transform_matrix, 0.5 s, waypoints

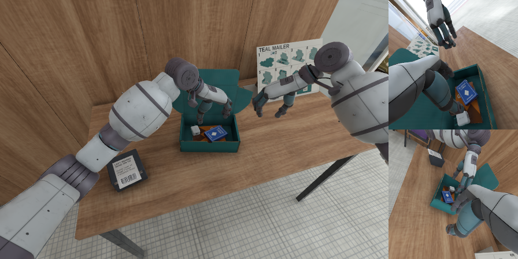R 715 -269 985, 7 -3 -100, 16 99 -2, 45, tips 21 25 153, 29 90 155, 6 91 155. L 722 -52 948, 9 0 -100, -38 93 -3, 90, tips 22 -2 153, 30 -111 154, 6 -114 155. Base. Head 2 48. Camera 191 4 1450, 67 3 -74, 4 -100 0
right matrix: -0.985 0.159 0.066 0.715 0.158 0.987 -0.027 -0.269 -0.070 -0.016 -0.997 0.985; gripper: 0.045; thumb: 0.021 0.025 0.153; index: 0.029 0.090 0.155; middle: 0.006 0.091 0.155
left matrix: -0.922 -0.377 0.085 0.722 -0.379 0.926 0.001 -0.052 -0.079 -0.032 -0.996 0.948; gripper: 0.090; thumb: 0.022 -0.002 0.153; index: 0.030 -0.111 0.154; middle: 0.006 -0.114 0.155
base: 0.000 0.000 0.000
head: 0.041 0.831

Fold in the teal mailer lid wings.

right matrix: -0.973 -0.144 0.179 0.728 -0.155 0.987 -0.050 -0.234 -0.170 -0.076 -0.983 1.005; gripper: 0.057; thumb: 0.021 0.020 0.154; index: 0.029 0.097 0.155; middle: 0.006 0.097 0.155
left matrix: -0.983 -0.033 0.180 0.730 -0.025 0.999 0.043 -0.002 -0.181 0.038 -0.983 0.978; gripper: 0.061; thumb: 0.022 -0.018 0.153; index: 0.030 -0.098 0.155; middle: 0.006 -0.099 0.155
base: 0.000 0.000 -0.001
